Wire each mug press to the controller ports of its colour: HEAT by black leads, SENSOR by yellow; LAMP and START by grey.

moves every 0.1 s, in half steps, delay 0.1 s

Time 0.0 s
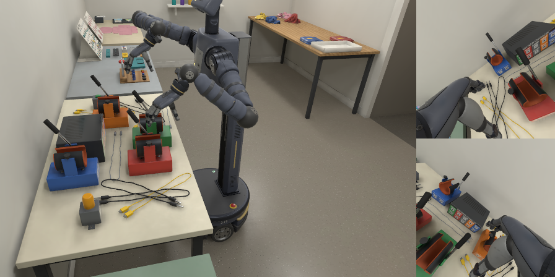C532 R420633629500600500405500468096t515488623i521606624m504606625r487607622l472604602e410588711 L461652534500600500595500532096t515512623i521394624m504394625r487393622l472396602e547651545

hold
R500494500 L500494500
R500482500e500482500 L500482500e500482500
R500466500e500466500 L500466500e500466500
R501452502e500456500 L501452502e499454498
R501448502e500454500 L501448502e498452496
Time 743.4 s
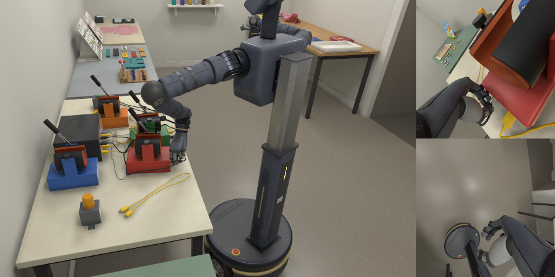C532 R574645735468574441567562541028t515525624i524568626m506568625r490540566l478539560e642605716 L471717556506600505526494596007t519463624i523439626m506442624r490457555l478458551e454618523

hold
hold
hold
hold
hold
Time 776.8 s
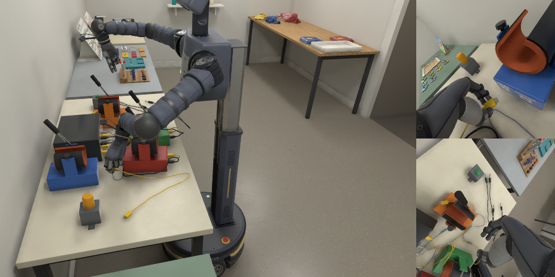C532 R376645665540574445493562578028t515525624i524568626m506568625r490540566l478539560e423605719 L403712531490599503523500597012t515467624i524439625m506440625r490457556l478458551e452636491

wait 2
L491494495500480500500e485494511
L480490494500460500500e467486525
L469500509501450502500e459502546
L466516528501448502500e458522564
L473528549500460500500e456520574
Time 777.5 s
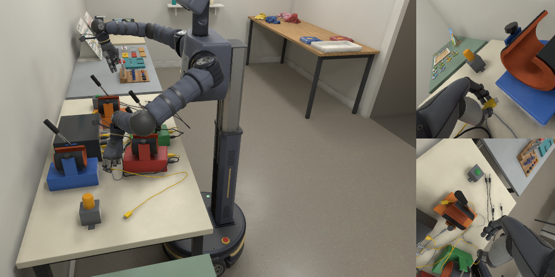C532 R376645665540574446493562578028t515525624i524568626m506568625r490540566l478539560e423605719 L399712530488599500499500600012t515467624i524439625m506440625r490457556l478458551e447635496

L478526560498476501500e458514575
L478518549498490501500
L479512531500496500500
L486504513
L495502504
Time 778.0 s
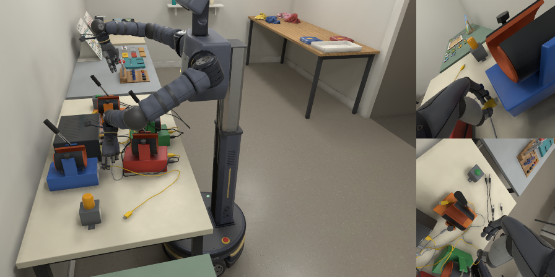C532 R376645666540574445493562578028t515525624i524568626m506568625r490540566l478539560e423605719 L392717543489599497477500597012t515467624i524439625m506440625r490457556l478458551e438639513

hold
hold
L497498499
L495500498
L492500497
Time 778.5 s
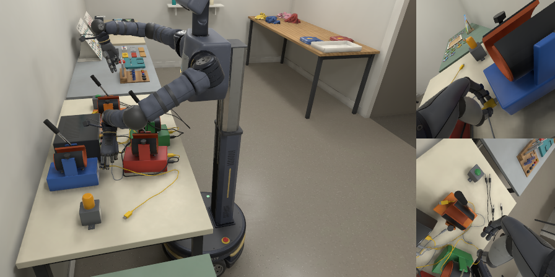C532 R376645665540574445493562578028t515525624i524568626m506568625r490540566l478539560e423605719 L391718543488599497477500597012t515467624i524439625m506440625r490457556l478458551e438639514

L490500498
L488498498
L484498498
L481500497
L477500497
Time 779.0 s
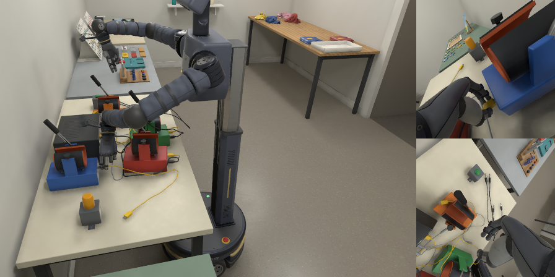C532 R377645665540574445493562578028t515525624i524568626m506568625r490540566l478539560e423605719 L389718543489599497477500597012t514466624i524439625m506440625r490457556l478458551e437639515

L480500498
L478498499
L473500499t506473489i497515494
L476500500
L476500500t506471488i498514495m500514494
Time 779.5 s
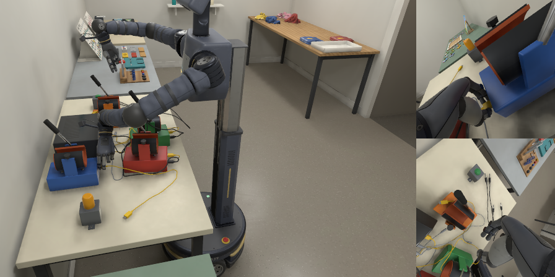C532 R377645665540574445492562578028t515525624i524568626m506568625r490540566l478539560e423605719 L387718542490599497477500597012t512466624i523439625m505439625r490457556l478458551e436639517

L478500501
L487500501
L496500500
L497500499
hold
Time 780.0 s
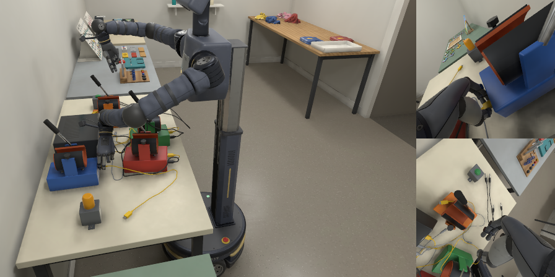C532 R376645665540574445493562578028t515525624i524568626m506568625r490540566l478539560e423605719 L387718543489599497477500597012t513466624i523439625m506439625r490457556l478458551e436638516

hold
hold
L497500499t502485495i499507498m500508497
L503500497t499500500i499500500m500501500
Lt500501500i500498500m500498500
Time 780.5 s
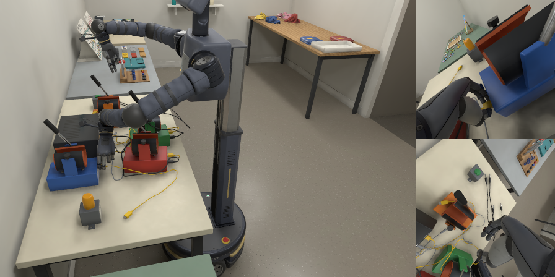C532 R376645665540574445493562578028t515525624i524568626m506568625r490540566l478539560e423605719 L388717543489599497477500597013t513467624i524438626m506439625r490457556l478458551e436638516

L504502498t500502500i500497500m500497500
L504500500t500502500i500496500m500496500
L504498498t500506500i500494500m500494500r500501502l500501501
Lt501506500i500496500r500503503l501502505
Lt502504500r500502506l500501503
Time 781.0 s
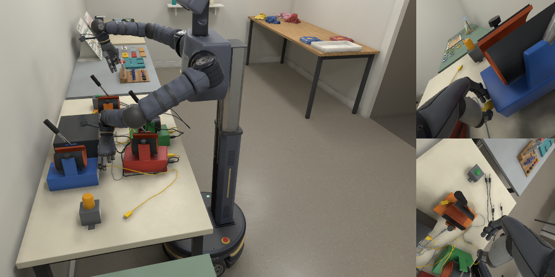C532 R376645665540574445493562578028t515525624i524568626m506568625r490540566l478539560e423605719 L388717542488599497477500597024t513472624i523433626m506433625r490458557l478458551e437638515

Lr500501504l501502506
hold
R501502497500502500500 L500496500r500500502
R504516489503510503500 L504480498r500500502l500500502
R508534479507522506500 L507464497502500499500r500500502
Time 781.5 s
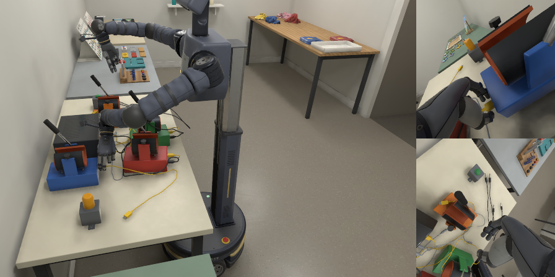C532 R376646665539574445494562579028t515525624i524568626m506568625r490540566l478539560e423605719 L388717542488599497477500597029t515475624i523432626m506431625r490460562l479461558e437638515

R513556464513536510500 L514448487506500498500r500500502
R517574453516546513500 L522440475509500496500r500500502
R519584444518554512500 L531430456515498495500r500500502e523442422
R520588441520556511500 L542426440523498492500e540434406
R518590440523558508500 L544422431526498489500
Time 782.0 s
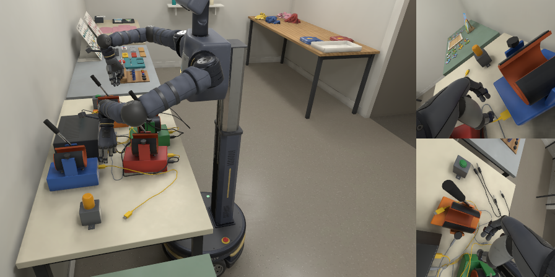C532 R379664654510584447521551584028t515525624i524568626m506568625r490540566l478539560e422609718 L394701536491599506477492597029t515475624i523432626m506431625r490460565l478461559e440629502

R518590440524558505500 L544422426526498489500
R515592439524558505500 L542422427526498491500
R511592441523558503500 L542422427526498491500
R512592442524558500500 L542424427526498491500
R510592443523558499500e459548415 L542424427526498491500
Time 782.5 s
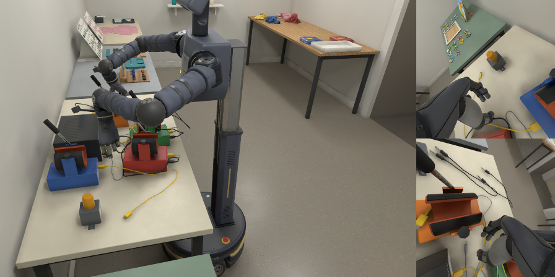C532 R382690638483594469561535571028t515525624i524568626m506568625r490540566l478539560e411621704 L406679517499595530473471592029t515475624i523432626m506431625r490460566l478461559e459615478

R507588445523554497500e468548416 L542424427527498493500
R505578450520548496500 L542424427527498493500
R506558465514536496500 L542424427527498493500
R503538477507524497500 L541426428527498493500
R500518491 L539430435525498493500
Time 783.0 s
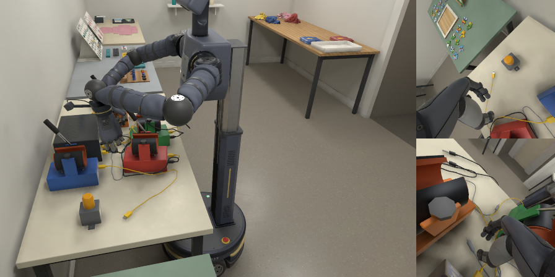C532 R383710627479598495587521544028t515525624i524568626m506568625r490540566l478539560e404634683 L418659498504584554469450581029t515475624i523432626m506431625r490460566l478461559e482607467

R501506497500504500500 L534438442522498495500
L527454456516498497500
L516470471512500497500
L507486486
hold
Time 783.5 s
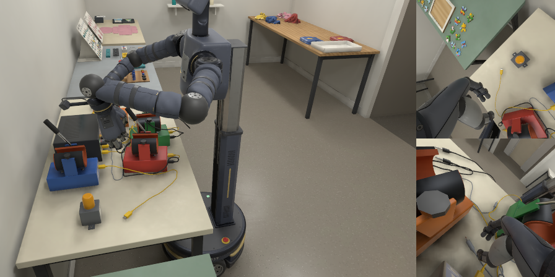C532 R383712626479598496589521541028t515525624i524568626m506568625r490540566l478539560e403635681 L425645486506574567466438571029t515475624i523432626m506431625r490460566l478461559e493603464

hold
hold
hold
hold
R491514504t500497500i500502500m500503500
R483530507
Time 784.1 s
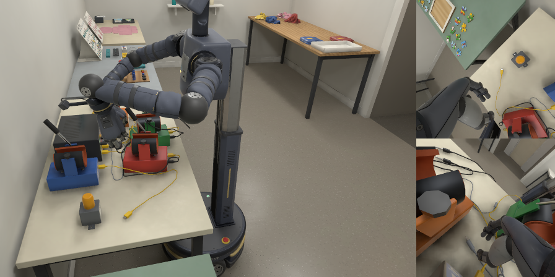C532 R383712626479598496589521541028t515525624i524568626m506568625r490540566l478539560e403635681 L425645486506574567466439571029t515475624i523432626m506431625r490460566l478461559e493603464

R483540505
R486538504
R493532503
R497526503 L502500499
R498522501
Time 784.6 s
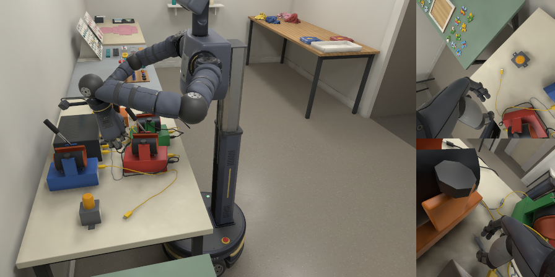C532 R380721627479598496589520541033t515523624i524570626m506571625r490540566l478539560e404639677 L425645486506574567466439571029t515475624i523432626m506431625r490460566l478461559e493603464

R500518500t500505500i500495500m500496500
R500510500t500506500i500494500m500495500
R500508500
Rt500505500i500495500m500496500
Rt500504500i500495500m500496500
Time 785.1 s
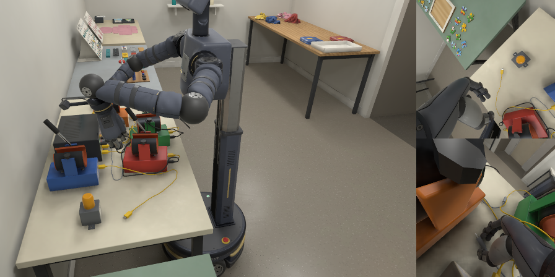C532 R380724627479598496589520541023t515528624i524565625m506566625r490540566l478539560e404640676 L426645486506574567466439571029t515475624i523432626m506431625r490460566l478461559e493603464

Rt500504500i500495500m500496501
Rt500504500i500495500m500496501
Rt500502500i500495500m500496501
Rt500499500i500501500m500496500
Rm500495500
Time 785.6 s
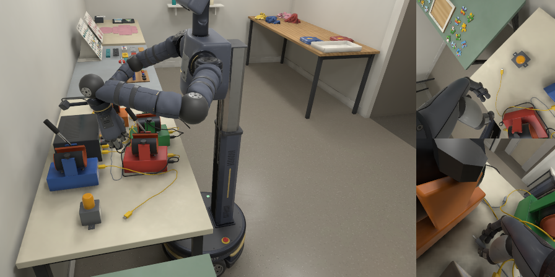C532 R380724627479598496589521541012t515532625i524558626m506559625r490540566l478539560e404640676 L426645486506574567466439571029t515475624i523432626m506431625r490460566l478461559e493603464

Ri500502500m500495500
Rm500495500
Rt500502500m500498500
Rt500507499i500499500m500499499r500500499l500500499
Rt501512497i499497499m500497498r500500497l500500497
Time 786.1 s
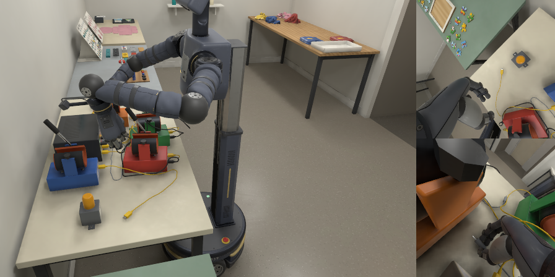C532 R379724627479598496589521541010t515530625i524558625m506553626r490540566l478539560e404640676 L425645486506574567466439571029t515475624i523432626m506431625r490460566l478461559e493603464

R500502500500498500500t501516495i499494498m500494496l501500497
R501500502505486496500t502519493i498492497m499491495r500500497
R502496504509474490500i499492497r500500497l501501498
R502496506510468489500t502519493i499491496m499490495l501500498
R505498507510466489500t501516495i499491497m500491496r500500497l500500498
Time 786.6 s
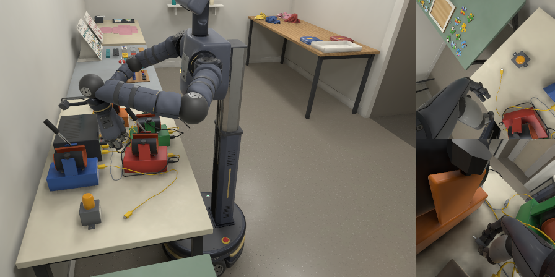C532 R380724628483598497585516550005t515535624i523557625m505553625r490540562l479540557e404640674 L425645486506574567466439571029t515475624i523432626m506431625r490460566l478461559e493604464

R507504510510466489500t499507498i499497499m500494497r500500497l500500498
R507508510513468490500t499502499i500502501m500498499
R509510511516468491500t499503499r499501499l500501499
R508510509514466492500t500504499r499501501
R508510509514468492500t500503500l500500501
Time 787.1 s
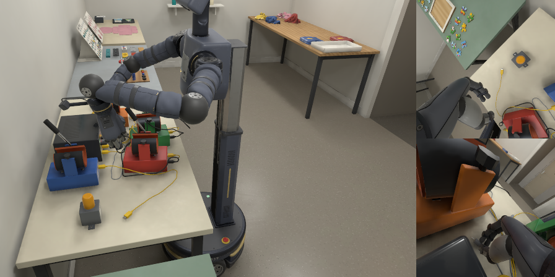C532 R381723630491600504566503575000t516537623i523554624m506552624r490540559l479540554e402639668 L425645486506574567466439571029t515475624i523432626m506431625r490460566l478461559e493603464

R511510510514472492500
R508510508509482496500t499501500m500499500r500500499l500499500
R505512507504492498500t499499500m500501500l500500499
Rt499497500i500502500m500502500
Rt499496500i500504500m500504500
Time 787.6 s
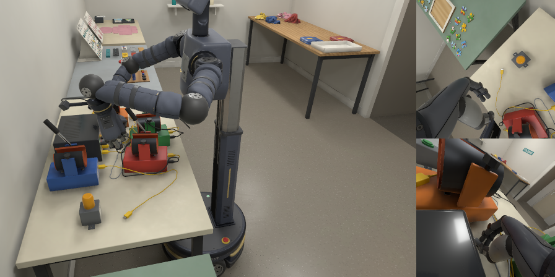C532 R383723631494599511549494587001t517537623i523555624m506552624r490541559l478540554e401639664 L426645486506574567466438571029t515475624i523432626m506431625r490460566l478461559e493603464

R504512505t499495500i500505500m500505500
R504514505t497495502i501499502m501497501r500499507l501499506
Rt497495502i501499501m501497501
R502510504i500502501r500500506
Rt499504499i499498499m500500499
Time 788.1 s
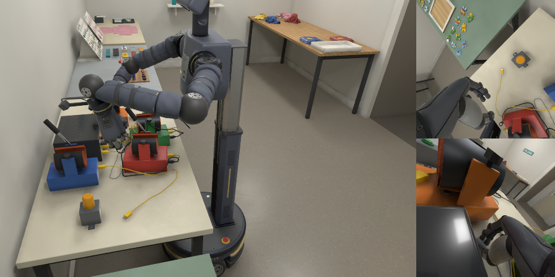C532 R383724631494599511550493587010t517531624i524558626m506554625r490540564l479539558e401640664 L425645486506574567466439571029t515475624i523432626m506431625r490460566l478461559e493604464

Rt500512497i499494498m499497498r500501498l500500498
Rt501519494i499490497m499493496r500500497
Rt501520494i499490497m499492496l501500497
Rm499491496r500500497l501501497
Rr500500497
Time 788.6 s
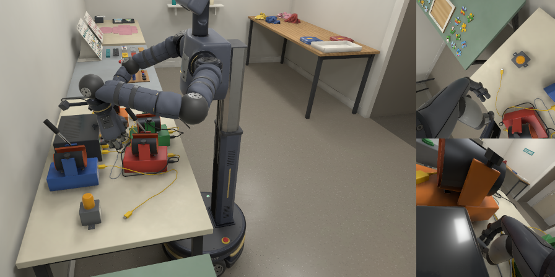C532 R383724631494599511550493587007t516533624i524558625m506554625r490540563l479539557e401640664 L425645486506574567466439571029t515475624i523432626m506431625r490460566l478461559e493603464

Rl500500498
Rr500500497l500500498
hold
Rr500501497l500501498
R503504503500502500500
R510492509494512502500
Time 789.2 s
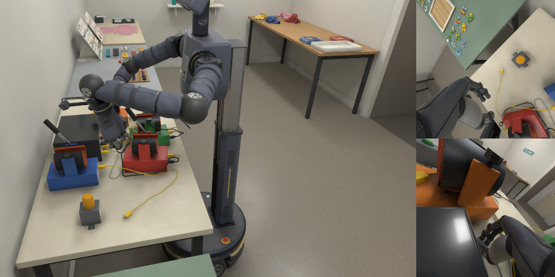C532 R383724631494599511550493587007t516533624i524557625m505553625r490540559l479540553e401640664 L426645486506574567466439571029t515475624i523432626m506431625r490460566l478461559e493603464

R520478515489522505500t501519493r500501498l500501498
R532470523492528506500
R543472529495532504500
R550482535498532501500i497490496m500491495r499502499
R550492539500530500500
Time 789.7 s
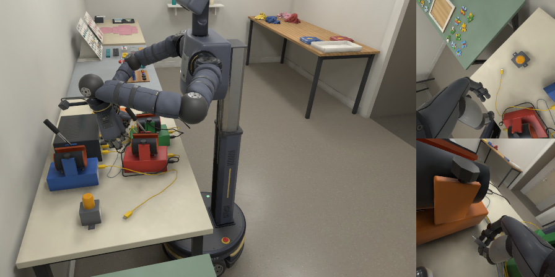C532 R389719636492599507566500575007t516534624i524557626m505554625r490542556l478542551e403637676 L425645486506574567466439571029t515475624i523432626m506431625r490460566l478461559e493603464

R547498543500522500500
R546500545499516498500
R545500548499514498500
R539498551500512500500
R533500556502512499500
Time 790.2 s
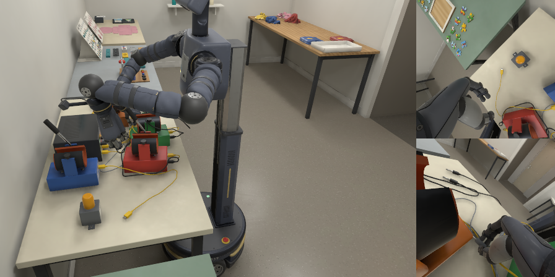C532 R402718647493599508580500561006t516534624i523557625m505554625r490543556l478542551e409636691 L425645486506574567466439571029t515475624i523432626m506431625r490460566l478461559e493603464

R525500557502514499500
R515502561499514498500
R508502564499514498500
R499502564500514500500
R493500564500514500500
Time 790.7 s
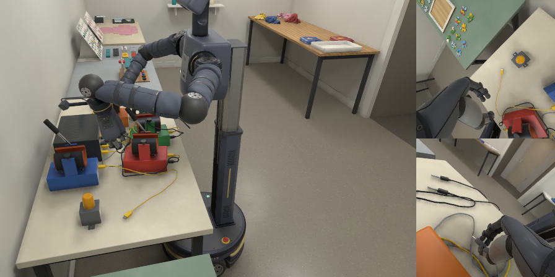C532 R408718663495599509587500550006t516534624i523557625m505554625r490543556l478542551e416632705 L425645486506574567466439571029t515475624i523432626m506431625r490460566l478461559e493603464

R488500564500514500500
R486502563500514500500
R483502562500514500500
R481502561500512500500
R479500562500502500500
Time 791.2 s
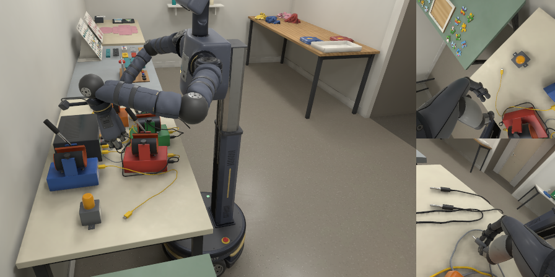C532 R405719680496599509592500538006t516534624i523557625m505554625r490543556l478542551e423628714 L425645486506574567466439571029t515475624i523432626m506431625r490460566l478461559e493603464

R476500561503490501500
R473500558503482501500
R471500554500482500500
R472498547500484500500
R477500538500488500500
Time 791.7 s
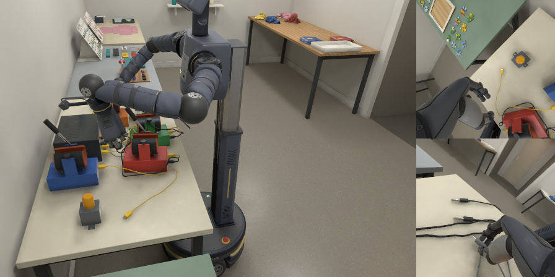C532 R398719696495599509589500545006t516534624i523557625m505554625r490543556l478542551e426625718 L425645486506574567466439571029t515475624i523432626m506431625r490460566l478461559e493603464

R487500521
R496500506501498502500
hold
hold
R490498513500488500500
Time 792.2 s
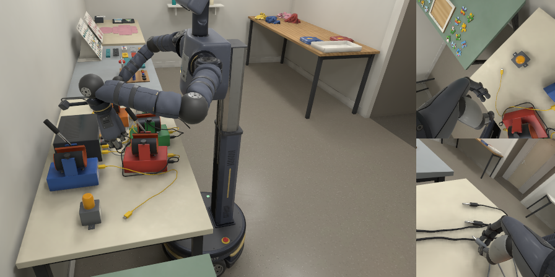C532 R395719701494599509586500550006t516534624i523557625m505554625r490543556l478542551e426624718 L425645486506574567466439571029t515475624i523432626m506431625r490460566l478461559e493603464

R478496529500476500500
R469494540500468500500e496486502
R464494542500464500500
R460492544500462500500
R462492543500462500500
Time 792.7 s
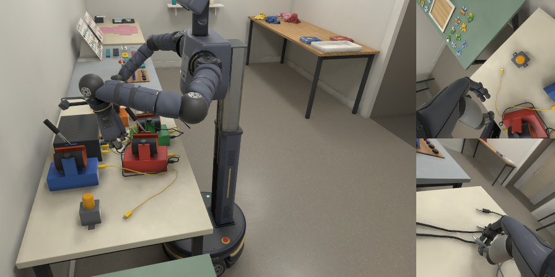C532 R388718709493599508573500568006t516534624i523557625m505554625r490543556l478542551e426622719 L425645486506574567466439571029t515475624i523432626m506431625r490460566l478461559e493603464

R459490542500462500500
R459490537500462500500
R468492527501462502500
R476494519501462502500
R480496515500462500500
